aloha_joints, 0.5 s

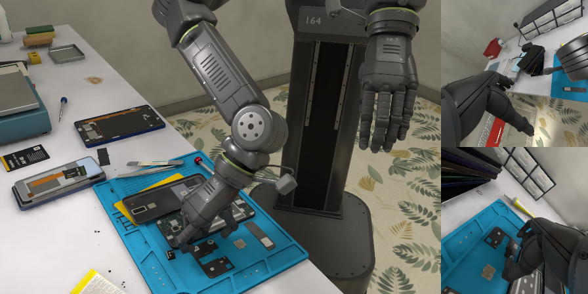R joints 90 20 -119 70 -119 71 -70, 645 -177 15, 0 -1 -100, 70 -71 0, 31, tips 13 9 91, 13 69 92, 6 36 63, -8 34 56, -18 32 50. L joints 116 22 -111 98 75 -67 82, 567 28 220, 0 0 -100, -100 0 0, 81, tips 13 10 103, 18 -89 104, 3 -90 105, -11 -90 102, -24 -88 86. Torso joints 627. Camera 1085 -55 502, -81 -19 -55, -23 97 0
[2.016, 0.381, -1.935, 1.717, 1.302, -1.175, 1.426, 1.00, 0.013, 0.010, 0.103, 0.018, -0.089, 0.104, 0.003, -0.090, 0.105, -0.011, -0.090, 0.102, -0.024, -0.088, 0.086, 1.570, 0.343, -2.080, 1.222, -2.080, 1.231, -1.230, 0.39, 0.013, 0.009, 0.091, 0.013, 0.069, 0.092, 0.006, 0.036, 0.063, -0.008, 0.034, 0.056, -0.018, 0.032, 0.050, 0.627]

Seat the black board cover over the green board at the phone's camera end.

[2.016, 0.381, -1.935, 1.717, 1.302, -1.175, 1.426, 1.00, 0.013, 0.010, 0.103, 0.018, -0.089, 0.104, 0.003, -0.090, 0.105, -0.011, -0.090, 0.102, -0.024, -0.088, 0.086, 1.550, 0.333, -2.084, 1.201, -2.090, 1.216, -1.224, 0.38, 0.013, 0.009, 0.091, 0.013, 0.069, 0.092, 0.006, 0.036, 0.063, -0.008, 0.033, 0.055, -0.018, 0.032, 0.050, 0.627]
